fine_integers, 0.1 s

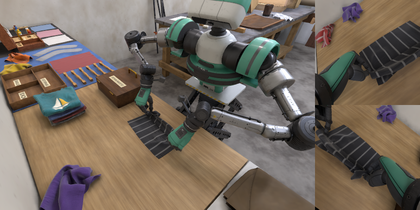R 362 -116 29, -29 17 -94, 95 15 -27, 0, tips 16 44 122, 17 55 124, 7 45 63, -10 43 56, -22 42 51. L 409 113 25, -25 -18 -95, -96 18 22, 0, tips 9 -46 122, 18 -50 124, 7 -45 62, -10 -44 56, -22 -42 51. Base. Camera 798 430 641, -52 -58 -63, -75 66 0
36193,-11572,2873,-18569,-20991,921,0,1631,4382,12220,1650,5498,12445,664,4493,6288,-1013,4282,5613,-2205,4152,5061,40903,11324,2455,18276,-21574,-436,0,936,-4579,12178,1798,-4976,12395,682,-4477,6217,-1016,-4360,5573,-2210,-4241,5061,0,0,0

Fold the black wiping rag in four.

34338,-11753,2834,-18616,-21040,945,0,2183,8111,9754,2541,1596,9771,660,4493,6275,-1023,4298,5602,-2175,4153,5049,39040,11465,2395,18310,-21652,-368,0,1687,-6104,11553,2003,-3378,11587,679,-4478,6256,-1025,-4363,5565,-2168,-4241,5072,0,4,2
